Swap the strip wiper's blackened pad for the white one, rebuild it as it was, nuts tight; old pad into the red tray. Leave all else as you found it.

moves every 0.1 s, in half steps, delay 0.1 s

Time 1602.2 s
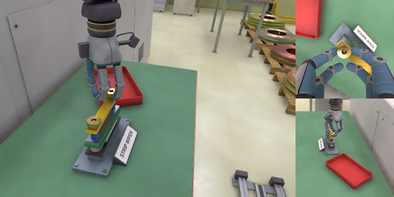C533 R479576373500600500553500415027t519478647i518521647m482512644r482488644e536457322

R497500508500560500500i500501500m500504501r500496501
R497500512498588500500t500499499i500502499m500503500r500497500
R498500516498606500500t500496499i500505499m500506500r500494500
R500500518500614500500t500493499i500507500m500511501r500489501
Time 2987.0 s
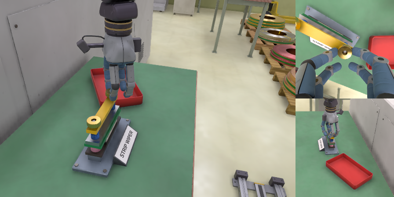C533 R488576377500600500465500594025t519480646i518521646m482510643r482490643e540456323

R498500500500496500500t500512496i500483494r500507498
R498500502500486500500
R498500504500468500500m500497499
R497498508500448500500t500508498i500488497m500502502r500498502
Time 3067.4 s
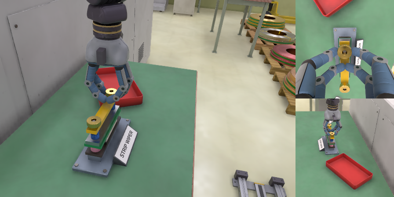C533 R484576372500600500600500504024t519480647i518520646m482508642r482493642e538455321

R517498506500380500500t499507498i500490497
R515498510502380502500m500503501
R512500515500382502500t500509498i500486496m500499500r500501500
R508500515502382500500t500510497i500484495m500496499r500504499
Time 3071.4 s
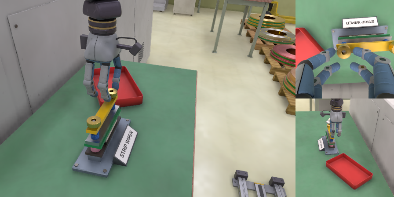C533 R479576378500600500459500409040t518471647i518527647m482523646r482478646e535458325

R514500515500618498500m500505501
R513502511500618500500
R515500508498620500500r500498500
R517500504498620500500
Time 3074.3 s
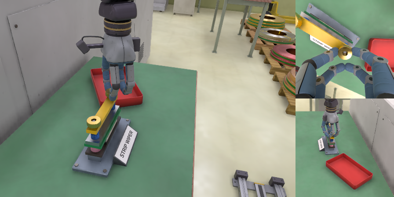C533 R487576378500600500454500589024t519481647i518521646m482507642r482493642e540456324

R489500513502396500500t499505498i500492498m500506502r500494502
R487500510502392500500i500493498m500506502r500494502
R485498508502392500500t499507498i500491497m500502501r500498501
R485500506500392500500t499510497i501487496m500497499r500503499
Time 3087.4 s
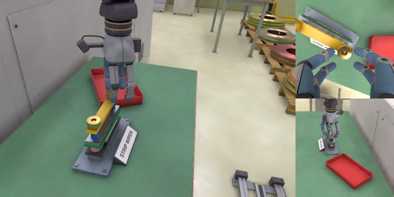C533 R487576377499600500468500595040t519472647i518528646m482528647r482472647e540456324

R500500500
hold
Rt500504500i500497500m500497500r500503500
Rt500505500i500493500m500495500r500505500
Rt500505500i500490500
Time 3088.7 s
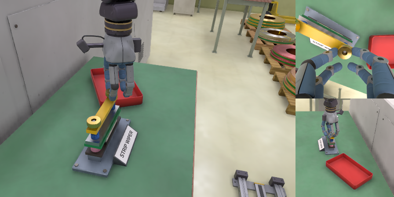C533 R487576377500600500464499593025t519480646i518521647m482513644r482487644e540456323

R497500506500450500500m500497500r500503500
R493500509500426500500t500510497i500486495m500497499r500503499
R489498511500402500500t499511497i500484495m500496499r500504499
R485500510502388500500t499506498i500490497m500502500r500498500
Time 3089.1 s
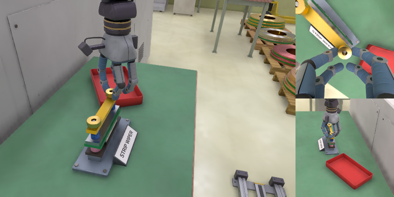C533 R486576379500600500425500566024t519481646i518521647m482509643r482491643e539457325

R485500508502382500500i500489497m500502501r500498501
R485498508502382500500t499506498i500490497m500503501r500497501
R482500504500380500500
R482500500502380500500t499508498i500489497m500499500r500501500
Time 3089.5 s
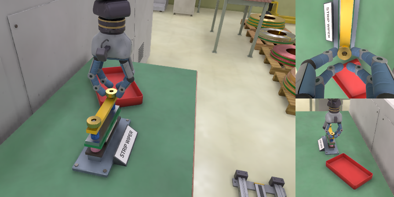C533 R483576380500600500401500490024t519479647i518520647m482511644r482489644e537458326

R483500496502382502500t499509497i500488496m500498499r500502499
R485500490502382502500i500488496m500499499r500501499
R484500488500382500500
R490500483500380500500t500506498i500492497m500504501r500496501
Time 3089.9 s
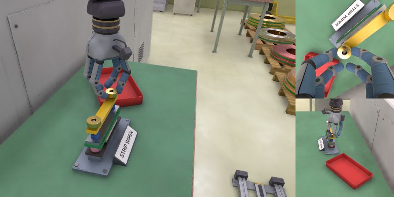C533 R480576378500600500440500420024t519479647i518520647m482510643r482490643e535458325

R492498485502380500500t500507498i500491497m500502501r500498501
R496498482502382500500t500509497i500490497m500500501r500500501
R500500482500382500500t499507498i501492498m500501501r500499501
R500500484500394502500t499509497i501490497m500499500r500501500
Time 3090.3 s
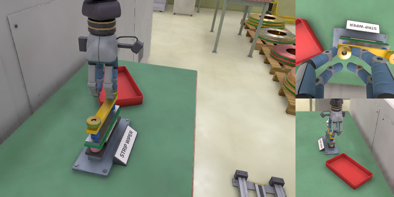C533 R479576375500600500518500402025t519479647i518520647m482512644r482488644e535458323

R505500487500414502500t499507498i501492498m500501500r500499500
R503500492500444500500i501491497
R502500496500474500500i501493498m500502501r500498501
Ri501493498
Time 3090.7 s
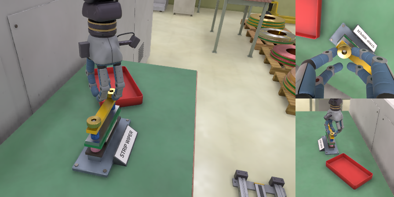C533 R480576373500600500557500418025t519479647i518520647m482512644r482488644e536457322

Rm500501500r500499500
Rt500508498i501491497m500499499r500501499
R500500500500502500500t500504499i500495499m500499500r500501500
R500500500500508500500t500499500i500500501m500500501r500500501
R498500502500520500500i500501500m500501501r500499501
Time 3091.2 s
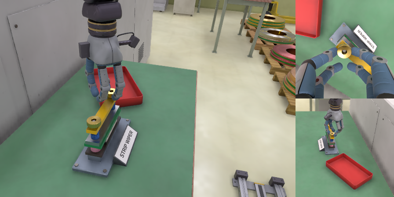C533 R480576373500600500556500417026t519479647i518520647m482513645r482487645e536457322

R496500504500536500500t500499500m500502500r500498500
R497500508500560500500i500501500m500502500r500498500
R498500514500588498500t500499500i500501500m500502500r500497500
R500500516498606498500t500495499i500505499m500506500r500494500
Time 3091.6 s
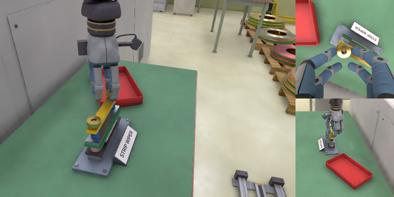C533 R479576374500600500528501404029t519477647i518522647m482514645r482486645e536457323

R500502518498614500500t500493499i500507499m500511501r500489501
R504500518500616500500t500495499m500511501r500489501
R508502515500616500500t500499500i500503500m500509501
R512500513498616500500r500495501
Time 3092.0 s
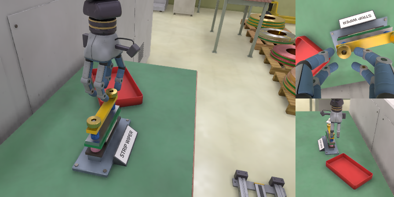C533 R479576378500600500451500413041t519471646i518528646m482524646r482476646e535458325

R514500513498616500500
R515500508500616500500
R517500504500616500500
R518500502498616500500
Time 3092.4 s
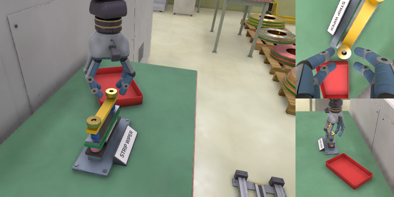C533 R483576380500600500401500485040t519472646i518528647m482527646r482472647e537458325

R518500500498616500500
R517500494498616498500
R515500490500616498500
R513500488500616500500
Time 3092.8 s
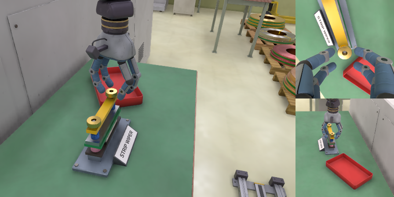C533 R486576379500600500422500562040t519472646i518528647m482527646r482472647e539457325

R511500487500616500500
R506502485498616500500
R504502481498616500500
R500500482500616500500
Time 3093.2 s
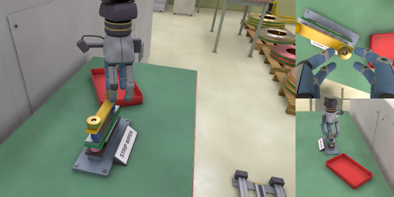C533 R488576376500600500491500600040t519472646i518528647m482527646r482472647e540455323

R498498482500616500500
R492500485498616500500
R490500485498616500500
R486502487498616500500
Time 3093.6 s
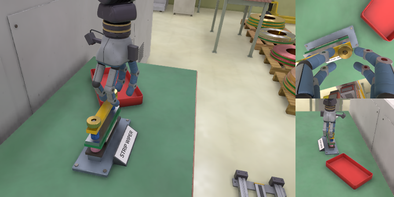C533 R487576373500600500558500581040t519472646i518528647m482527646r482472647e540455321

R487500489500616500500
R483500494500616500500
R484500498498616498500
R482500500498616500500
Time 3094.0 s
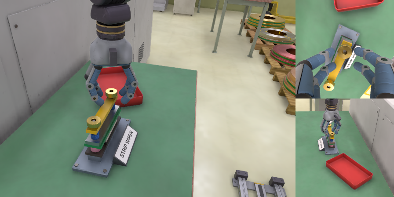C533 R484576371500600501599500514040t519472646i518528647m482527646r482472647e539455321

R482500504498616500500
R486500504500592500500
R494500503500548500500
R498500500500514500500
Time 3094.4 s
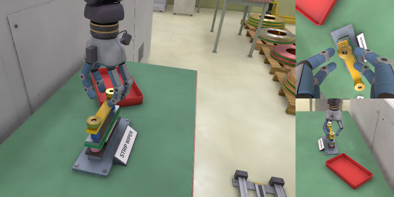C533 R481576372500600500584500446040t519472646i518528647m482527646r482472647e537456322

hold
hold
Rt500503500i500497500m500497500r500504500
Rt500507500i500493500m500494500r500505500
Rt500505500i500495500r500505500
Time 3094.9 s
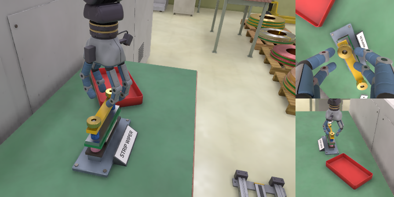C533 R481576372500600500583500445037t519474646i518527647m482526646r482474647e537456322

Rt500505500i500495500r500505500
Rt500504500i500495500m500496500r500505500
Rt500502500i500498500m500499500r500502500
Rt500504499i500494498m500495499r500506498
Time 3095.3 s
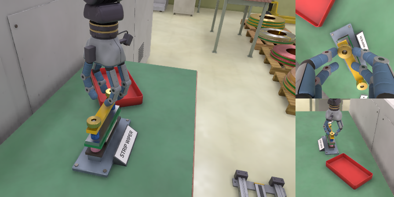C533 R481576372500600500583500445027t519479647i518522647m482521646r482480647e537456322

Rt500508497i500487496m500489497r500511496
Rt500511496i500483494m500485495r500515494
hold
R502500500500496500500t500513496i500482494m500491497r500508497
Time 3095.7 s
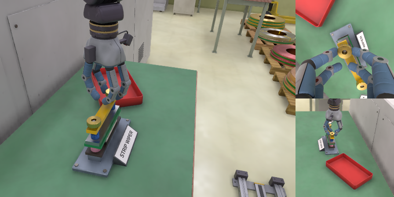C533 R481576372500600500583500445025t519480646i518521646m482510643r482491642e537456322

R502500498500486500500m500496499r500504499
R506500497500468500500
R508500497500450500500t500512496i500484494m500498499r500502500
R512500497500426500500t499510496i500486495m500501500r500500501
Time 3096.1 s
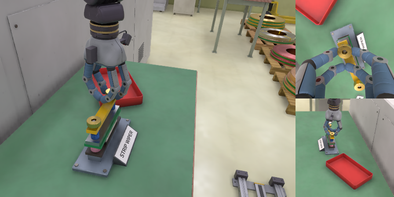C533 R481576372500600500591500458024t519480647i518520646m482507642r482494642e537456321

R514500498502402500500t499509497i500488496m500502501r500498501
R516498500502388500500t499507497i500490497m500504501r500497501
R517498504500382500500t499507498i500490497m500503501r500496501
R517500508500382500500m500503501
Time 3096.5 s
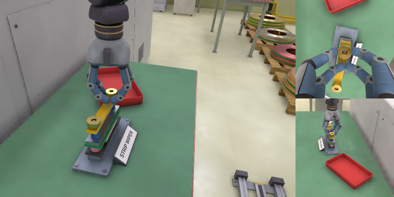C533 R484576371500600500599500514024t519480646i518521646m482509643r482492643e539455321

R515500510502380502500t500508498i500487496m500499500r500501500
R512500513502380502500t500510497i500485495m500496499r500504499
R508500515500382500500
R504500518500382500500t499509497i500486496m500498500r500501500
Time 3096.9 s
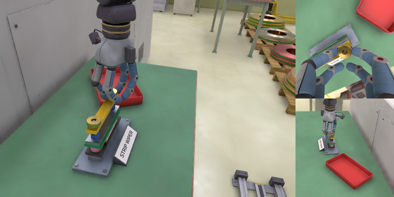C533 R487576373499600500556500583025t519480647i518521647m482510643r482491643e540455321

R502498518502380500500t499507498i500489497m500503501r500497501
R500500516502380500500t499505499i500491498m500505502r500495502
R500500516502380500500t499504499i500494499m500506502r500494502
R492500515500382500500t500503499i500494499m500506502r500494502
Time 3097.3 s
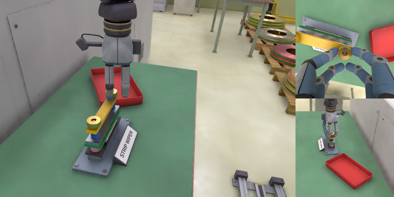C533 R487576377500600500468500595025t519480647i518521647m482511644r482490644e540456324

R489500513500382500500i500495498m500505501r500495501
R485500512502382500500t500503499i500496499m500504501r500496501
R485500508502380500500
R483500506502380500500t499506498i500492498m500497499r500503499
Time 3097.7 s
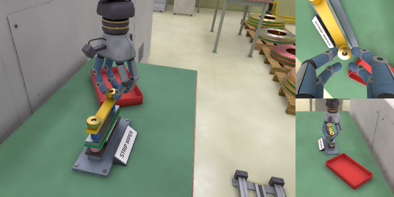C533 R485576380500600500408500540026t519479647i518521647m482516646r482484646e538457325

R482500502500382500500t499509497i501488496m500493498r500507498
R482500498500382502500t499510496i501487495m500492497r500508497
R483500494500382502500i501489496m500495498r500505498
R485498490502382500500t500508497i501490496m500499499r500501499
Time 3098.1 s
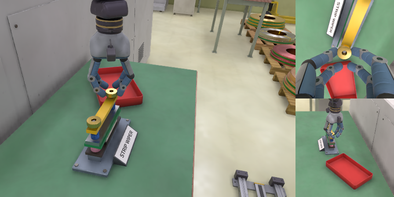C533 R482576380500600500408500460024t519480647i518520647m482510644r482490644e536458326

R485498490502382500500t499507498i501492498m500502501r500498501
R488500485502380500500i501492498
R490500485500380502500t499509497i501489497m500499500r500501500
R496500480500382502500i501490497m500499500r500501500
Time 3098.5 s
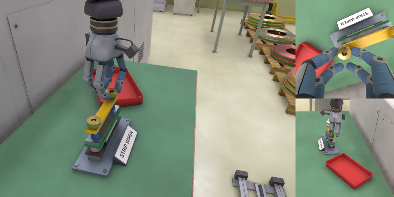C533 R479576377500600500468500405025t519479647i518520647m482511644r482489644e535458324

R502500480500382500500t499508497i501491497m500500499
R502500482502394500500i501490497
R505500487502416500500i501491497m500501500r500499500
R503500492500444500500t500509497i501490497m500499500r500500499
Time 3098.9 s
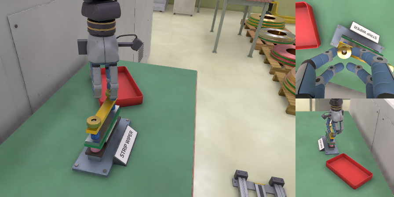C533 R479576374500600500543500410025t518479647i518520647m482511643r482490644e536457322

Rt500512496i501487495m500497499r500503498
Ri501486495m500495498r500504498
R500500500500500500500i501485495r500504499
Ri501486495
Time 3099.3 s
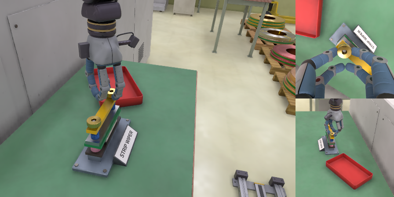C533 R479576373500600500558500418024t519480647i518520646m482507642r482493642e536457322

R500500500500502500500t500506498i500493498m500499500r500501500
R500500500500508500500t500499500i500499500m500501500r500499500
R498500502500520500500i500501500r500498500
R498500504500536500500m500502500r500498500
R497500508500560500500t500500499i500501500m500502500r500498500
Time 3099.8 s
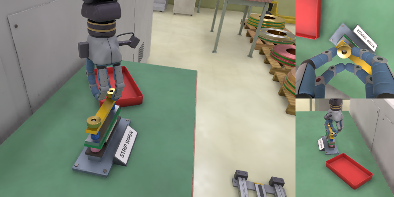C533 R479576373500600500550500413027t519478647i518521647m482508642r482492642e536457323

R497500512498588500500t500499500i500501500m500503501r500498500
R498500516498608500500t500496500i500505500m500506501r500494501
R502500518500616500500t500492500i500507500m500514503r500486503
R504500518500616500500t500493500i500505500m500515503r500485503
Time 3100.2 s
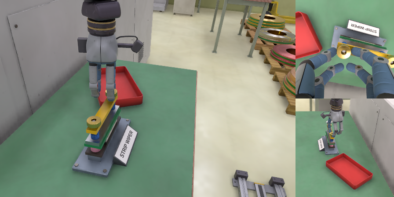C533 R479576376500600500489500401032t519475647i518524647m482512643r482488643e535458324

R508500517498616500500t500498500i500503500m500512503r500487503
R512500515498618500500m500507502r500492502
R515500510500618500500m500504501
R515500508500618500500
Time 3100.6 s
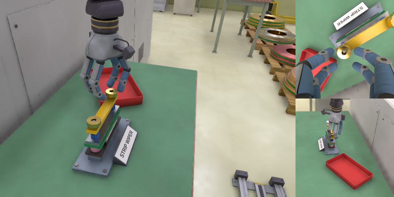C533 R481576379500600500420500441040t519471647i518528647m482526646r482474646e536458325

R517500504498616500500r500499500
R518502502498616500500r500499500
R518500498498618498500
R515500494498618498500
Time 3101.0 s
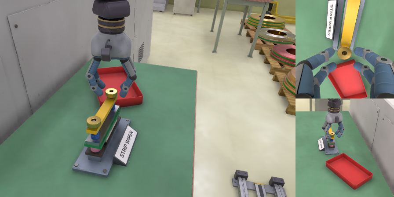C533 R484576380500600500402500518040t519471647i518528647m482528647r482472647e538457325

R515500490500618500500
R513500488500616500500
R511500487500616500500
R507500487498592500500
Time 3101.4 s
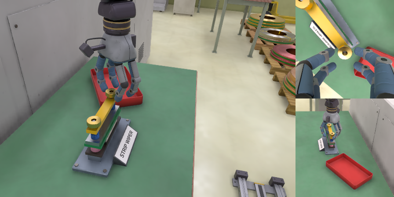C533 R487576379500600500438499578040t519471647i518528647m482528647r482472647e539456324

R503500492500550500500
hold
hold
hold
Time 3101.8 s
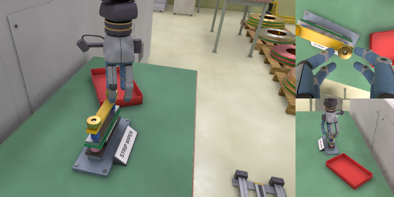C533 R488576377500600501476499597040t519471647i518528647m482528647r482472647e540455323

Rt500504500i500496500m500497500r500503500
Rt500507500i500495500m500495500r500505500
Rt500505500i500495500
Rt500505500i500495500m500495500r500505500
Rt500505500i500495500m500495500r500505500
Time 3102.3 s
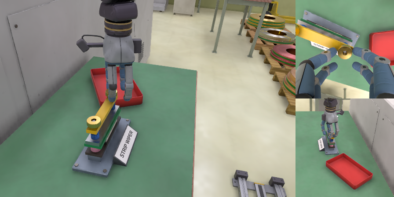C533 R488576377500600501475499597030t519477647i518523647m482523647r482476646e540455323

Ri500499500m500495500r500505500
Rt500503499i500494498m500496499r500504499
Rt500507497i500488496m500491497r500509497
Rt500511495i500482493m500486494r500513494
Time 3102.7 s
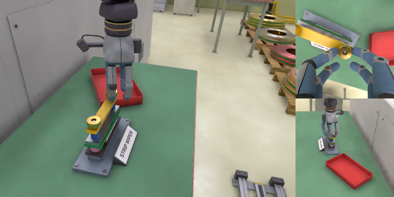C533 R488576377500600501475499597027t519480647i518523647m482519646r482481646e540455323

Rm500488495
R500500502500494500500t500512496i500481494m500491497r500509497
R500498502500486500500i500481494
R498498504500470500500r500503500
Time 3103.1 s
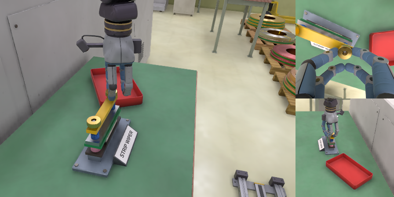C533 R488576377500600501473499596024t519481646i518521646m482506642r482493641e540455323

R497500506500450500500i500482494m500498499
R495500511500428500500t499510497i500484495m500501500r500500501
R493498511500408500500t499508497i500487496m500503501r500498501
R489500511500398500500t499507498i500490497m500504502r500496502
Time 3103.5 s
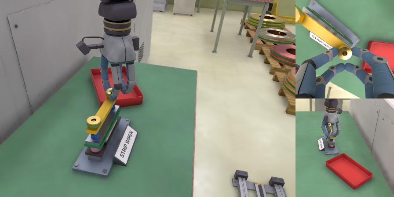C533 R487576379500600500438500579024t519481647i518520647m482507642r482493643e539456324

R485500508500394500500t499506498i500491497m500505502r500495501
R485500508502394500500t499505499i500492498m500505502r500494502
R485500506502392502500i500494498m500504501
R484500502500392502500t499506498i500493498m500502501r500498501
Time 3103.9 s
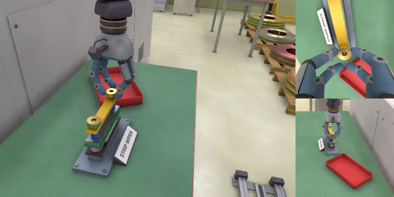C533 R484576380500600500401500517025t519480647i518520647m482512644r482488644e537458325

R484500500500394500500t499507498i500492498m500499500r500501500
R483500496502394500500
R485500492502394500500r500501499
R485498492502394502500
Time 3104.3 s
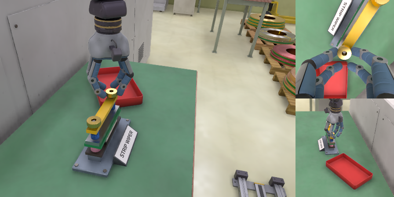C533 R481576379500600500411500454024t519479647i518520647m482513645r482487645e536458326

R488500487500394500500t500506498i500494498m500501500r500498500
R492498485500394502500m500502500r500497501
R494500485500394502500t499506498i500495498m500503500
R498498482502394502500i500494498m500501500r500499500
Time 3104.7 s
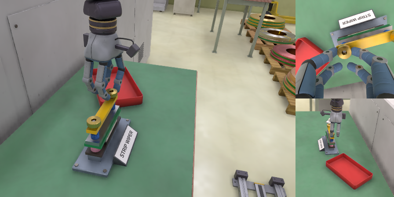C533 R479576377500600500475500403025t519479647i518520647m482513645r482486645e535458324

R500500484502392500500t499509497i500491497m500497499r500503499
R502500484502402500500t500511496i500488496m500494498r500506498
R505500487500420500500t500512496i500487496m500493498r500507498
R503500492500448500500
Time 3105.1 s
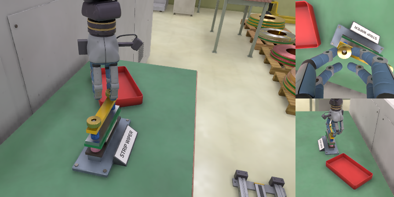C533 R479576374500600501543501410025t519479647i518520647m482511644r482489644e536457322

R502500496500474500500t499511496i500488496m500498499r500502499
Rt499509497i500490497m500502501r500498501
Rt499507498i500493498m500505502r500495502
Rt499506498i500494499m500506502r500494502
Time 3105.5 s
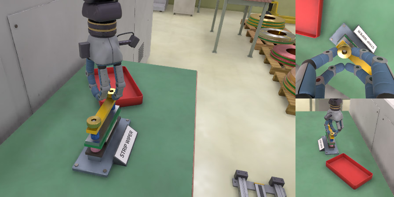C533 R480576373500600500558500419024t519480647i518520647m482508643r482492643e536457322

R500500500500504500500t500503499i500497499m500502500r500499500
R500500500500510500500t500501500i500499500m500497499r500503499
R498500502500520500500t501500500i500500499
R496500504500534500500t500500499i500501500m500498499r500502499
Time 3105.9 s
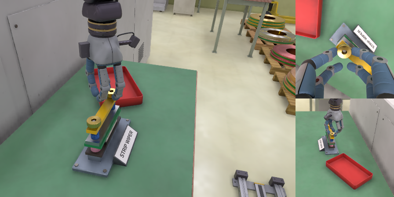C533 R480576373500600500554500416026t519478647i518521647m482511644r482489644e536457322

R497502508498560500500t500500499r500500499
R497500512498588500500t500499500i500501500m500502500r500498500
R500500516498608498500t500496500i500505500m500506501r500494501
R500500518500614498500t500492500i500508500m500514503r500486503
